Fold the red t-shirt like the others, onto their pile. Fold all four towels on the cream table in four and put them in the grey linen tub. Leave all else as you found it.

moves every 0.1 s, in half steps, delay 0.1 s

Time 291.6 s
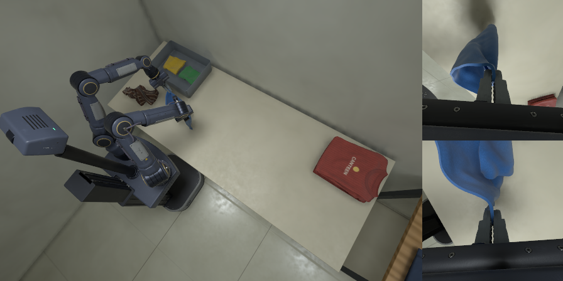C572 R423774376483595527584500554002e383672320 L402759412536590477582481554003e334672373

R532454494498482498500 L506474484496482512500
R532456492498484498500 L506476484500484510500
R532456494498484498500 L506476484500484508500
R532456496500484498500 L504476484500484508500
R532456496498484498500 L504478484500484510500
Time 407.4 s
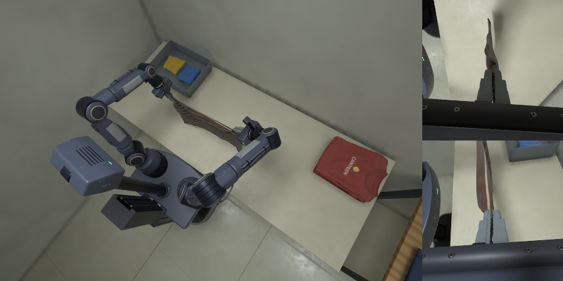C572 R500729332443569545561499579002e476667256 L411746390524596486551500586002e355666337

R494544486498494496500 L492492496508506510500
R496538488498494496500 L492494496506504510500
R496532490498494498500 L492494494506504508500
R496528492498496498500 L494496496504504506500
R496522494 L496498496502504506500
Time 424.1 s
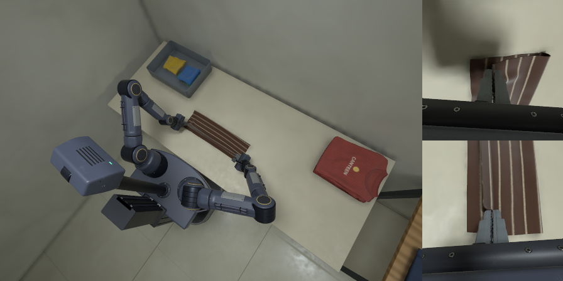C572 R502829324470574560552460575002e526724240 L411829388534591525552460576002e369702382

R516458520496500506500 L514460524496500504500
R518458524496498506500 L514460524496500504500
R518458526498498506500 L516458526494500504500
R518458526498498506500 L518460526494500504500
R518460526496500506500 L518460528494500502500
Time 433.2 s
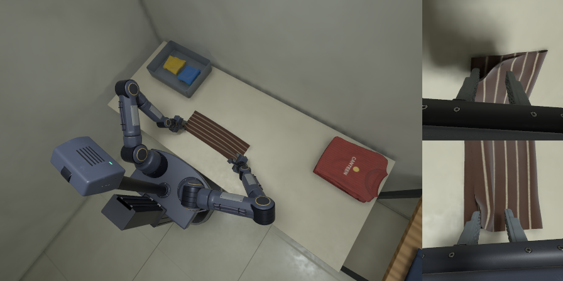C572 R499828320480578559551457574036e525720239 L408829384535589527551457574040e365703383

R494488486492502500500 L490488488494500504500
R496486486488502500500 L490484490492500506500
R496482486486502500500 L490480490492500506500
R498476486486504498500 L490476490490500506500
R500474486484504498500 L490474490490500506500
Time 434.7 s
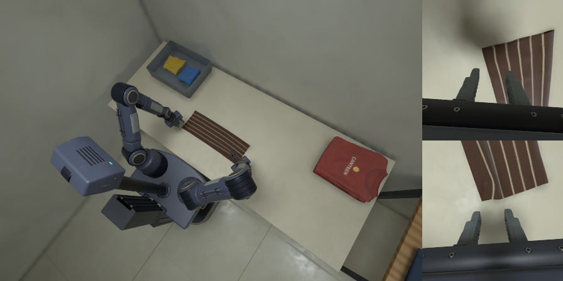C572 R504812308491595531580488559036e501683263 L405813380516598507580482557040e379680361

R524476470484532504500 L498486502500530514500
R524476468484532504500 L498490502500530514500
R524476470486532504500e464480524 L498494502500532512500
R524478468486532504500e468484520 L498496500500532510500
R524478464488534502500e474486508 L498498500500534504500
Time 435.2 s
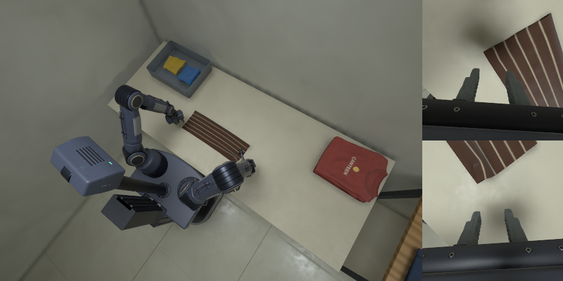C572 R511806300495598519594498534036e490676269 L405810381506600504595493531040e386678355

R524478460492534502500e480486498 L498498500498534500500
R524476456492536500500e482486492 L498498502498534498500
R524476452492536500500e482488490 L496500502498534498500
R524476446492536500500 L494500500498534498500
R524476444492536502500 L494500500500534498500
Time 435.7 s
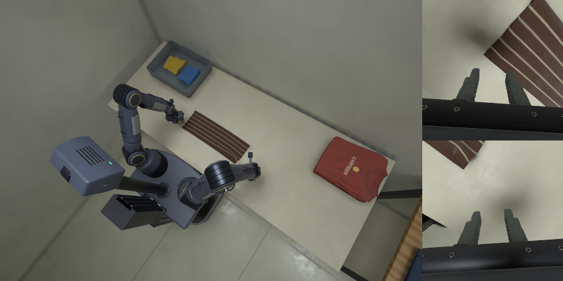C572 R517800289498599512600502501036e484672268 L404810382505600501600495499040e382679358

R525476438492536502500 L494500502500534498500
R523478436494534500500 L494502504498534498500
R523480436494532500500 L494502504498532498500
R521480436492532500500 L492500502498530498500
R522482440492530500500 L492500502498528498500
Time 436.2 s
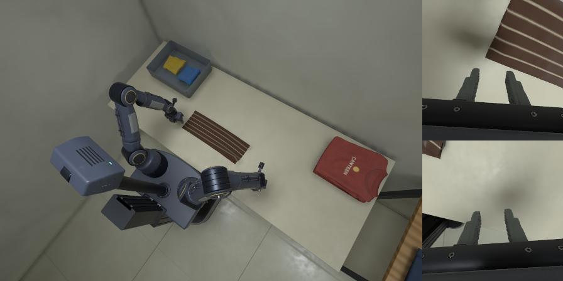C572 R524794273500600506595502470036e481670263 L403810383507600498595493469040e376680362

R518482446494526500500 L492502502500526498500
R516484452496522500500 L494502502500522498500
R514488458496518500500 L494500502498518498500
R512490464496516500500 L494500502498514500500
R508492472496512500500e502502508 L496502500500512500500
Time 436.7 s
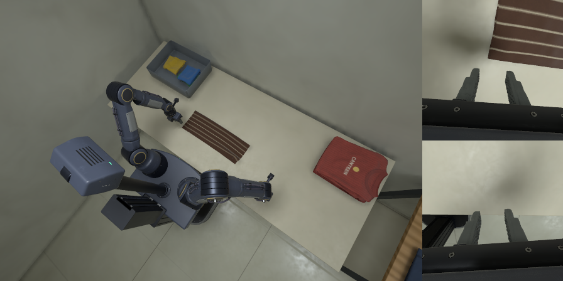C572 R529790259500600501586500448036e480669260 L402811383508600495585491448040e372682364

R504494484498506500500 L498500500
R500498494500502500500
hold
L498500498
R498498500 B501499500
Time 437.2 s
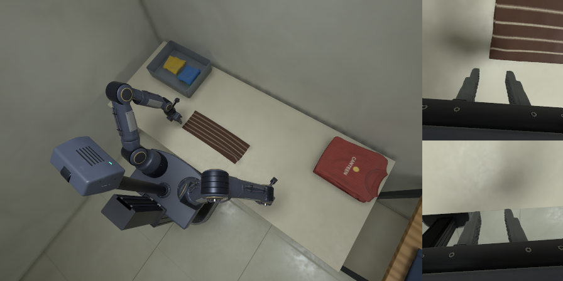C572 R530789256500600500582500443036e481669261 L401811384507600495582491444040e371682365

B509496500
B523492499
B537487498
B543485497
B540485498
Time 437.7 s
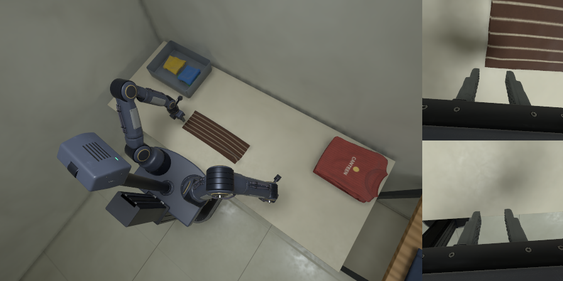C572 R537788261501600500582500443036e488669266 L408811389508600495582491444040e379682371

B528489499
B512495499
hold
hold
hold
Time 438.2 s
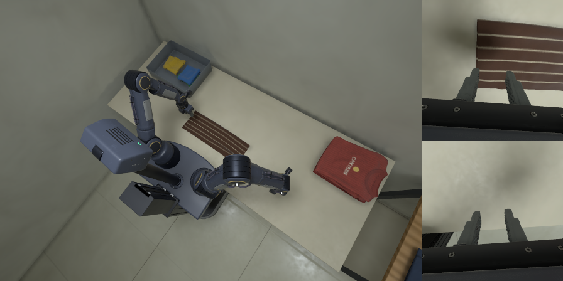C572 R548789267500600500582500443036e498669272 L420811396507600495582491443040e390682378

hold
hold
hold
L498500498500500500506
L494512498
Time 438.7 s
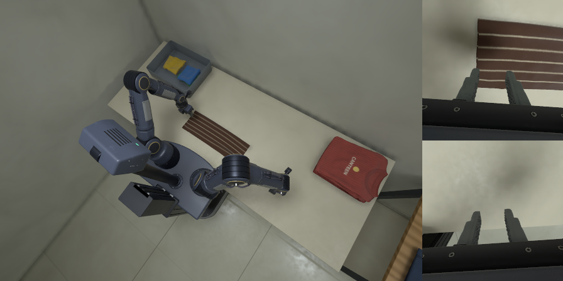C572 R548789267500600500582500443036e498669273 L420811396507600495582491443040e390682378

L490526496
L488540494
L488546494502500502500
L490550496
L492550496
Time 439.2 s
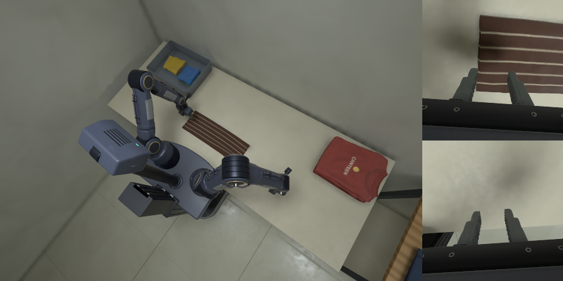C572 R548789268500600500582500443036e498669273 L418819396506600495582492443046e393687383

L494552498
L496550500502498500500
L498542500
L498532498
L498518498
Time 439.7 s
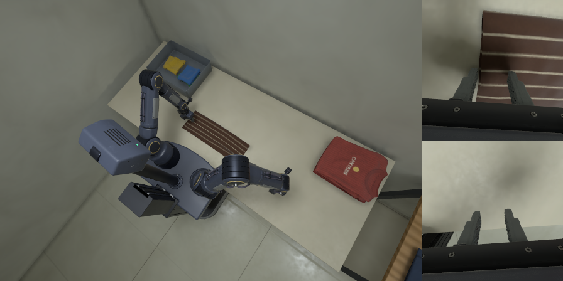C572 R548789267500600500582500443036e498669273 L417833395506600496583493444046e400697390

hold
hold
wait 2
L500502500
L500504500
L498504498
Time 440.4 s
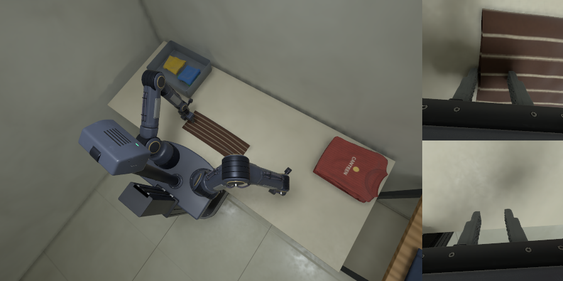C572 R548789267500600500582500443036e498669273 L417835395506600496583493444046e401700391

L498504498
hold
hold
hold
L502504496500500500486
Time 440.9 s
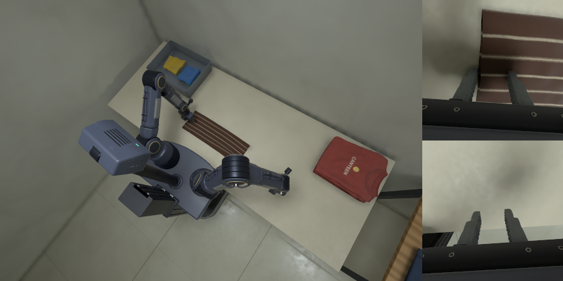C572 R548789267500600500582500443036e498669273 L417835395506600497583493444046e402700391

L508504492
L508504492
L504502494
L502502496498500498500
hold
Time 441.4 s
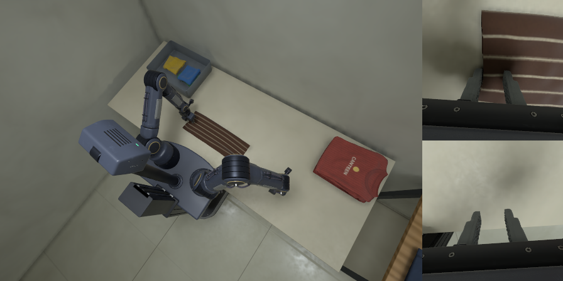C572 R548789267500600500582500443036e498669273 L418835394505600497583494444032e404700390

hold
hold
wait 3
L502502496500500500490
L508502494500500500490
L508502492500500498490
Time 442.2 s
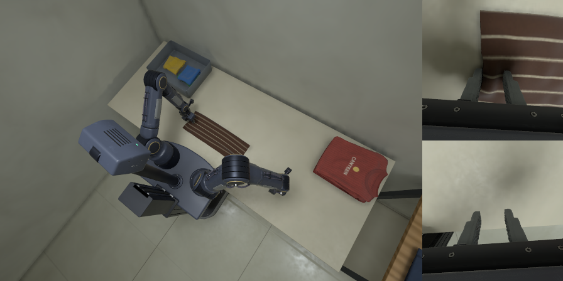C572 R548789267500600500582500443036e498669273 L419835394505600496583494444032e404700390

hold
L502502496500500500492
L500502498
hold
hold
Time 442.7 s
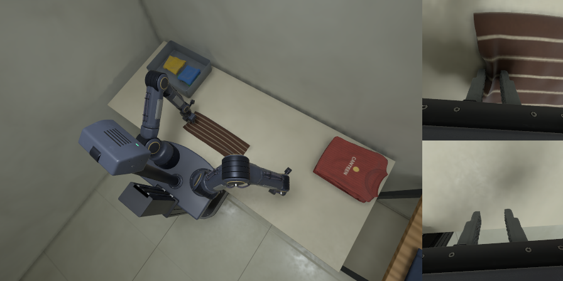C572 R548789267500600500582500443036e498669273 L420836393505600497583494444022e405700390

hold
hold
hold
L498502500500500500494
hold
L500504500500500500497
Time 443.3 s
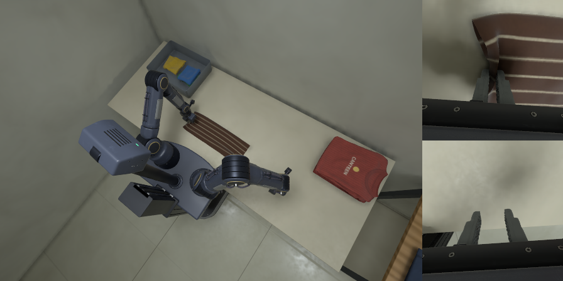C572 R548789267500600500582500443036e498669273 L420836393506600496582493444010e405700390

hold
L500504498500500498497
hold
hold
hold
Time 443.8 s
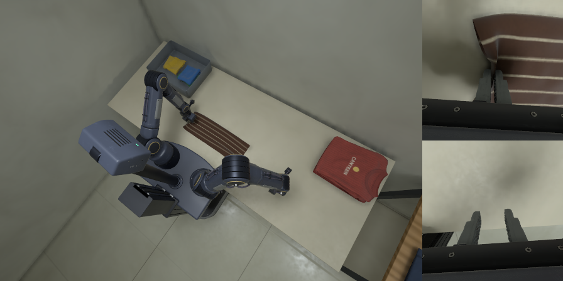C572 R548789267500600500582500443036e498669273 L420836393506600496582493444005e404700390

L500502498
L504502496500500500504
L506502494
L508502492
hold
L502502496
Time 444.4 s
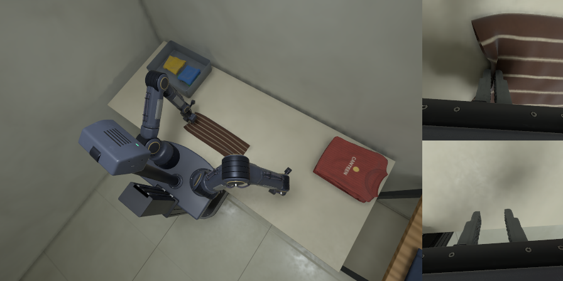C572 R548789267500600500582500443036e498669273 L422836392506600496582493444005e406700390

hold
hold
hold
hold
hold
L506494494500500502500
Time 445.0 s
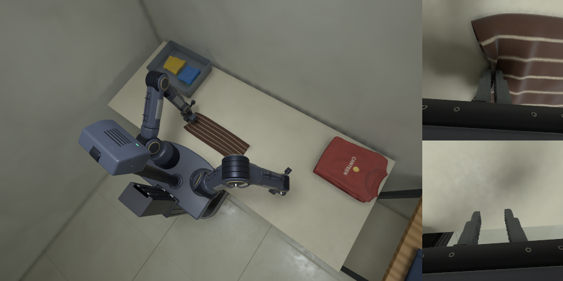C572 R548789267500600500582500443036e498669273 L422836392506600496582493444005e406700390

L512486488
L520474484502500504500
L524466480502502504500
L526464478502502504500
L528464478502500504500
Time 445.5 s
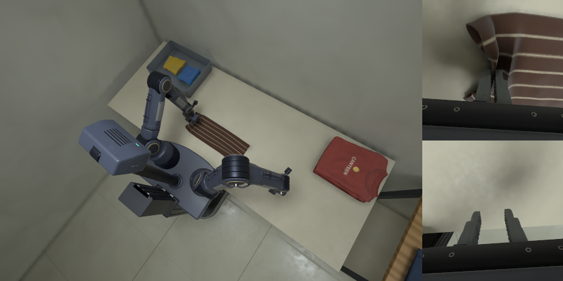C572 R548789267500600500582500443036e498669273 L426830388504600497582495443005e411695384

L528466480504500504500
L528464480504500504500
L526466478502502504500
L526466480502502504500
L522472484502500504500
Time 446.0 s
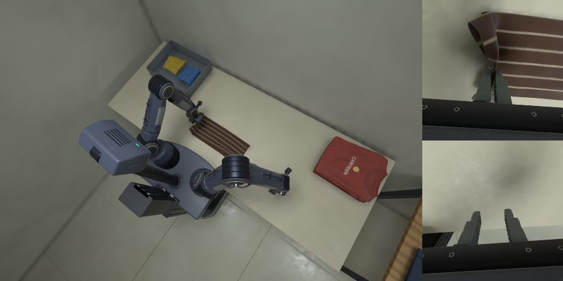C572 R548789267500600500582500443036e498669273 L434821383500600500582500443005e417687372

L516480486
L508488492
hold
hold
hold
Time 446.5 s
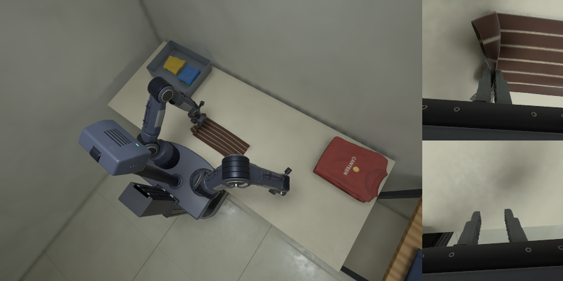C572 R548789267500600500582500443036e498669273 L437817381499600500582501443005e419684366

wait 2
L502494496502500502500
L506488494
L510482492502500502500
L512480490
L514478488502502502500
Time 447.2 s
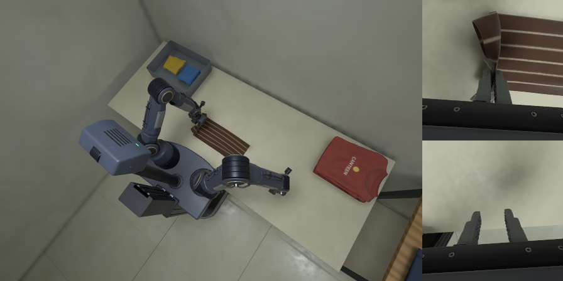C572 R548789267500600500582500443036e498669273 L439815380498600501582503443005e419682363

L516474486502502502500
L520470484502500504500
L522468482502500504500
L526466480504500504500
L528466478
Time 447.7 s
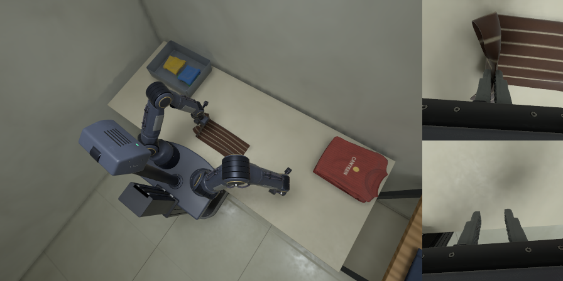C572 R548789267500600500582500443036e498669273 L444808376495600503581506442005e420678355

L530464476504500504500
L530464476502502504500
L530464476502502504500
L532464476504502504500
L534464474504502504500
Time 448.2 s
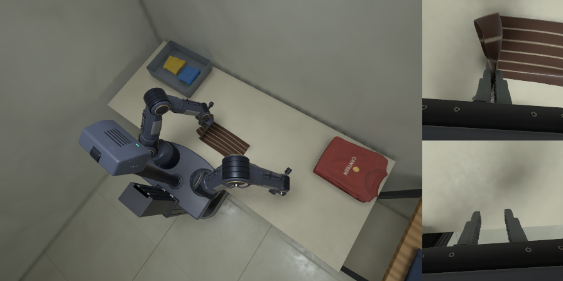C572 R548789267500600500582500443036e498669273 L453799370492599506581510442005e420675346

L532468474504502506500
L532476474
L532484474502502504500
L532496474504500506500
L530508476504500506500
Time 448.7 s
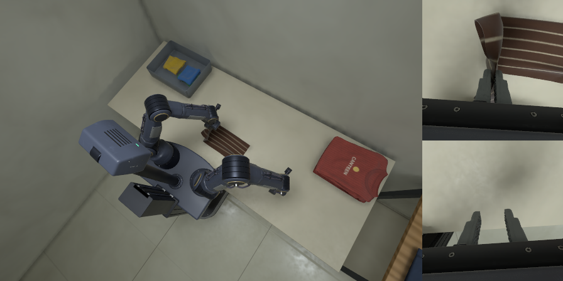C572 R548789267500600500582500443036e498669273 L462791363488599509579515441005e422674338

L530518476504502504500
L530526476504502504500
L530534476504502504500
L530538476504500504500
L528540476504500504500
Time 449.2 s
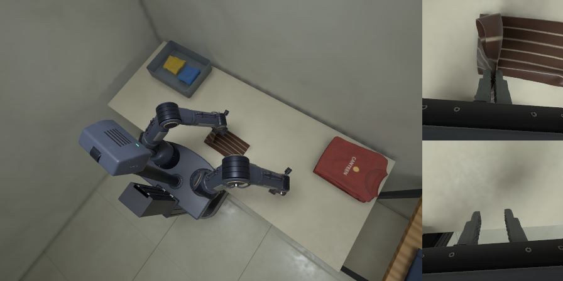C572 R548789267500600500582500443036e498669273 L471797356483598513578522441005e433680332

L528540476504502506500
L528540476504502506500
L528538476504500504500
L528536476504500504500
L528534476504502504500
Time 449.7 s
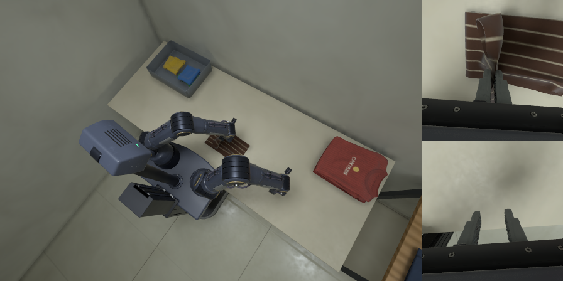C572 R548789267500600500582500443036e498669273 L479808350478596517576528442005e444691326

L528532478504502504500
L528534478504500504500
L528534478504500504500
L528534476504502504500
L528534476504502504500
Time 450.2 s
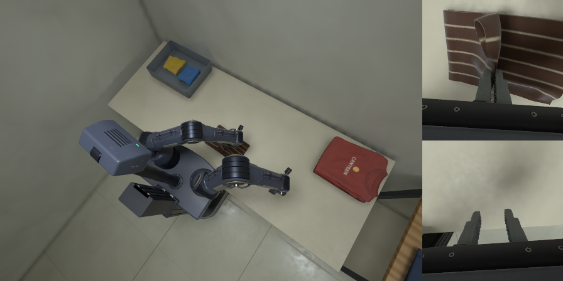C572 R548789267500600500582500443036e498669273 L487817344473594521575534442005e453703321

L526532478504500504500
L526532478504500504500
L526530480504502504500
L522526482502502504500
L518522484502500504500
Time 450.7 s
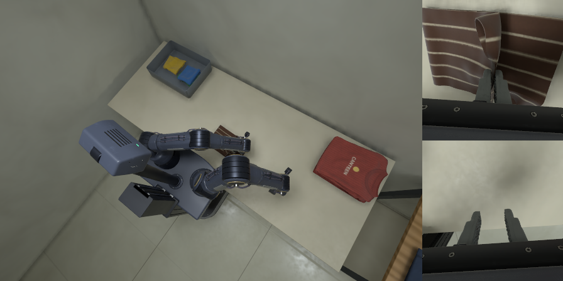C572 R548789267500600500582500443036e498669273 L495826338470592524572539443005e459716316

L516520486
L514516488502500502500
L510512490502500502500
L508510492502502502500
L504506496
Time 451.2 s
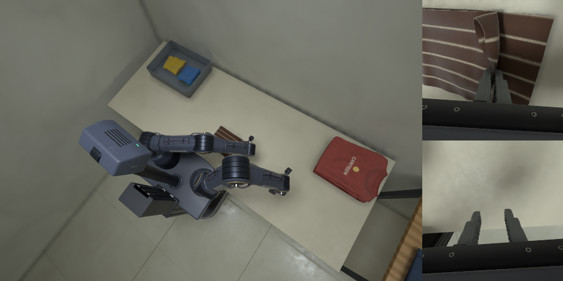C572 R548789267500600500582500443036e498669273 L500831334467591526571542444005e461725314

hold
hold
hold
hold
L500496496502498502500
L504496494504498502500
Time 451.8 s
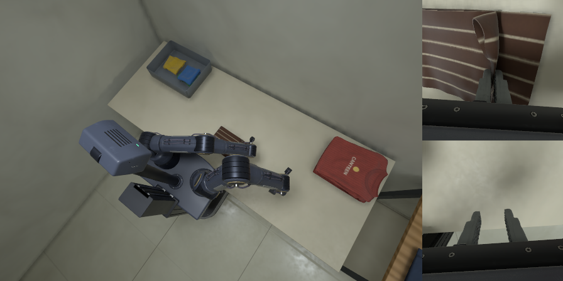C572 R548789267500600500582500443036e498669273 L501832334467591526571543443005e462727314

L504496494504498502500
L504498496502500502500
L502498498502500502500
hold
hold
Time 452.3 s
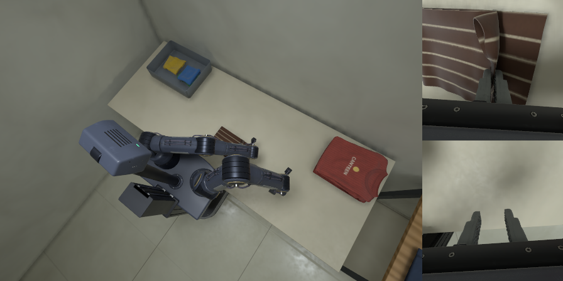C572 R548789267500600500582500443036e498669273 L502832333465589528570545445005e462730313

L500496498500500500539
L500492498498502500500
L500492498
L502492498498500498500
L504492496496500494500
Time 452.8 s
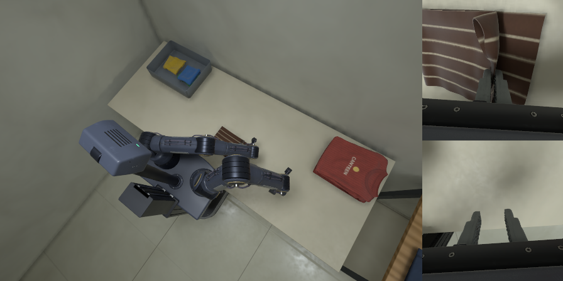C572 R548789267500600500582500443036e498669273 L502831332465589528570545444008e462729313

L506490494494500492500
hold
hold
hold
hold
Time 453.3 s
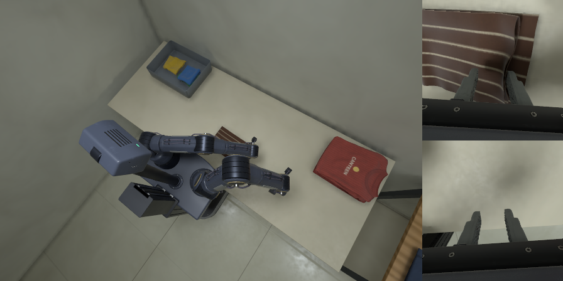C572 R548789267500600500582500443036e498669273 L504830332468591525571541443044e462726314

L504498496498500496500
L508498492496500494500
L512496488494500492500
L518494486492500488500
L522490482490498486500
L524486480488498484500
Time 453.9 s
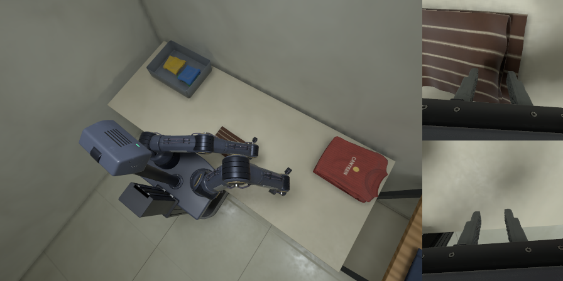C572 R548789267500600500582500443036e498669273 L507829329474594521574534441044e461725314

L526478478486500482500
L524470482486502482500
L506460494488500484500
L490450506490500486500
L478446516492500488500
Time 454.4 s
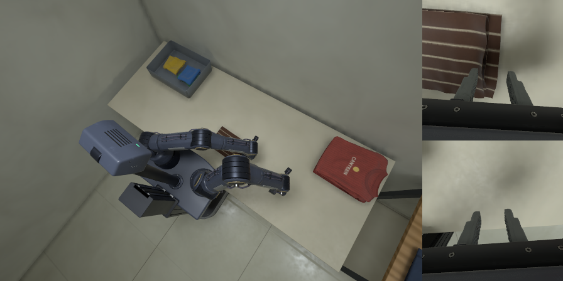C572 R548789267500600500582500443036e498669273 L513823325488599510577516439044e459716318

L470454522492500490500
L464466526494500492500
L460476528494498494500
L454482530496498496500
L452484532496498496500
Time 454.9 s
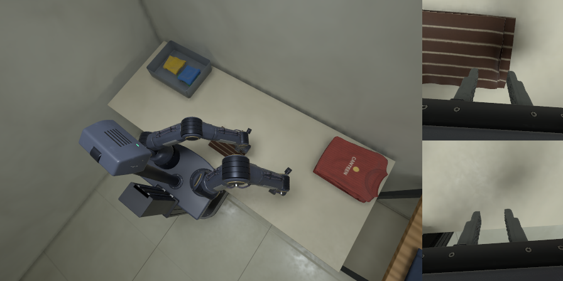C572 R548789267500600500582500443036e498669273 L505813331497600503579504438044e451699326

L450486536496500494500
L446490538496500494500
L446492538496498496500
L450494536496498496500
L450498536496500494500
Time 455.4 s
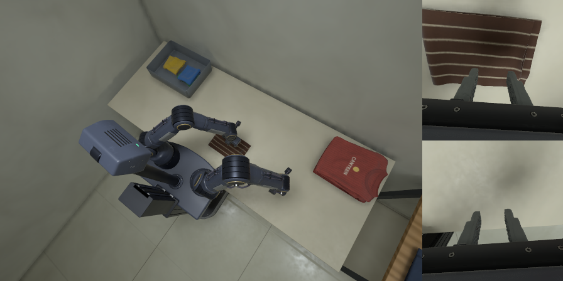C572 R548789267500600500582500443036e498669273 L492810341501600499579498439044e442690335

L452500532496500494500
L452504532496500494500
L454508534496500494500
L454512534496500494500
L458514530496500496500
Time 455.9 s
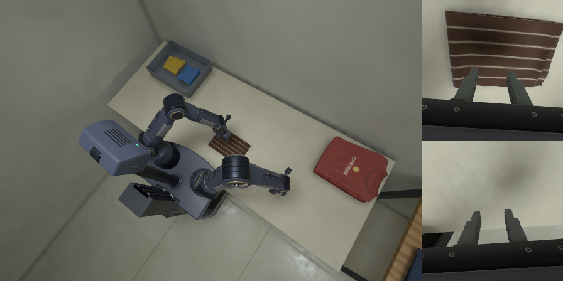C572 R548789267500600500582500443036e498669273 L480811350507600495579491439044e435686346

L462514526498500496500
L468512522498500496500
L474510516498500496500
L480510512
L488506508
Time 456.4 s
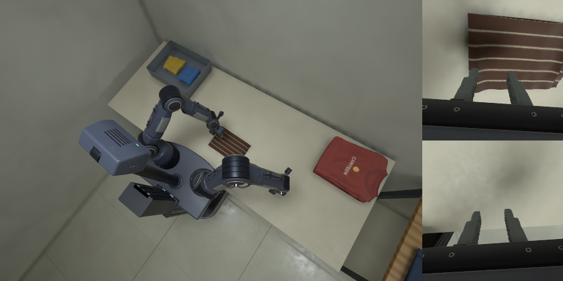C572 R548789267500600500582500443036e498669273 L471814357511599492579487440044e430686356

hold
hold
hold
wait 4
L492514502500498500506
L486530504500498502500
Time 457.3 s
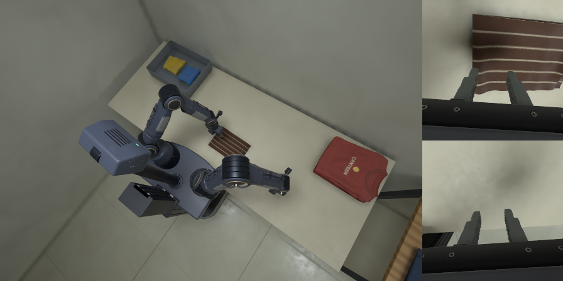C572 R548789267500600500582500443036e498669273 L470815358511599492579487440044e430687357

L484542506502498504500
L488546504504498506500
L492550502
L496548500
L496544500
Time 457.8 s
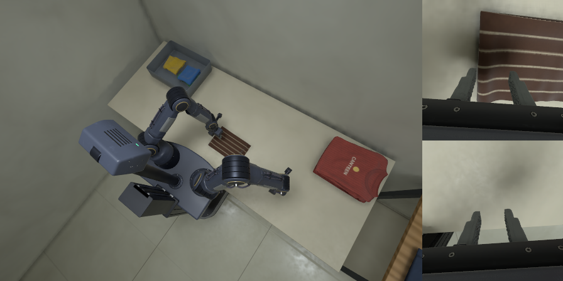C572 R548789267500600500582500443036e498669273 L468826359507600494580491441050e437694358

L498536500
L498522500
hold
hold
hold
hold
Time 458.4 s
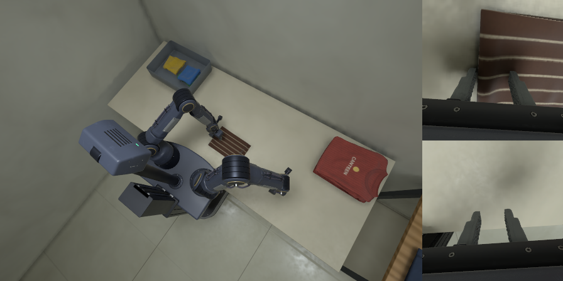C572 R548789267500600500582500443036e498669273 L468834359507600494580490441050e441701360

L498502500
L498504500
L498504498
L498504498
L498504498
L498504500
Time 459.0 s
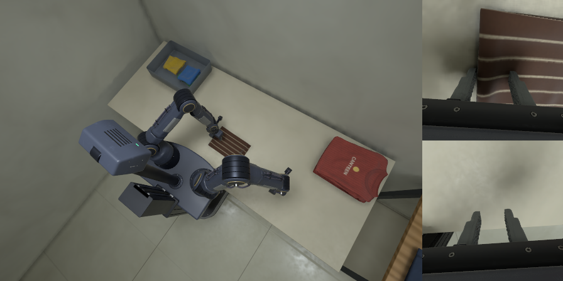C572 R548789267500600500582500443036e498669273 L468835359507600494580490441050e442701360

hold
hold
L500502498500500500486
L506502494
R498498500 L508500492
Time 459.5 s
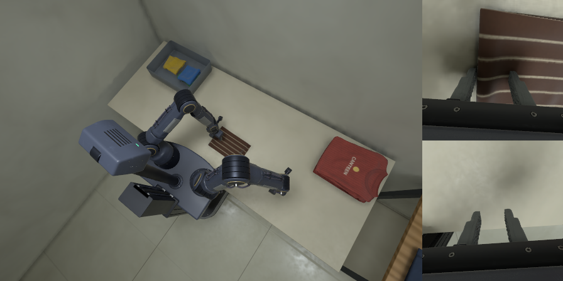C572 R548789267500600500582500443036e498669273 L468835359507600495580492441050e442702360

hold
hold
hold
hold
L498500500500500500490
L504500496500500500490
